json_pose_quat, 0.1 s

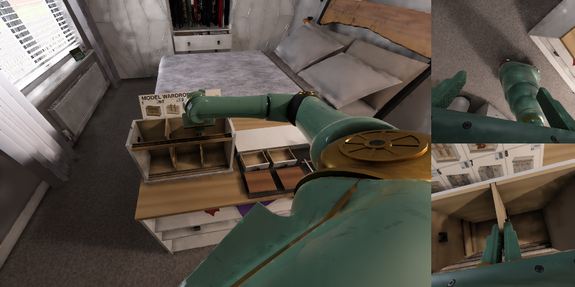R 527 -362 1029, 46 -30 -83, -55 -83 0, 6. L 390 269 1133, 0 0 -100, 0 -100 0, 110. Base. Head -43 46. Camera 94 -55 1481, 51 -47 -72, -68 -73 0
{"right": {"position": [0.527, -0.362, 1.029], "rotation": [0.082, 0.917, -0.276, 0.275], "gripper": 0.006}, "left": {"position": [0.390, 0.269, 1.133], "rotation": [0.001, 1.000, 0.000, 0.001], "gripper": 0.110}, "base": [0.000, 0.000, 0.000], "head": [-0.749, 0.806]}

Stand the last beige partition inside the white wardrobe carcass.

{"right": {"gripper": 0.026}, "head": [-0.747, 0.807]}
